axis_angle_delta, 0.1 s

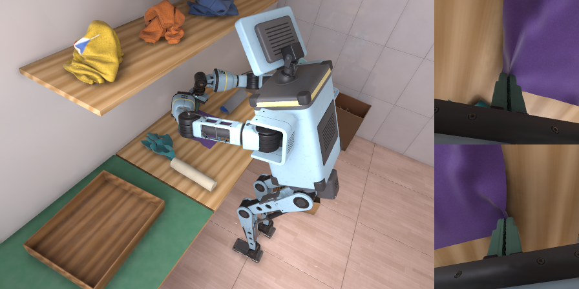R 623 -124 28, 7 1 -100, 99 10 7, 2. L 594 77 27, 6 1 -100, -99 -9 -6, 2. Base. Camera -139 1115 1149, 31 -65 -69, -85 -51 10

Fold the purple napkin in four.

right position: 1.0 0.4 -0.1; rotation: 0.11 -0.84 -0.53 2.0; gripper: 0.4
left position: 1.3 0.5 -0.1; rotation: 0.27 -0.87 -0.42 2.3; gripper: 0.5
base: 0.0 0.0 0.0
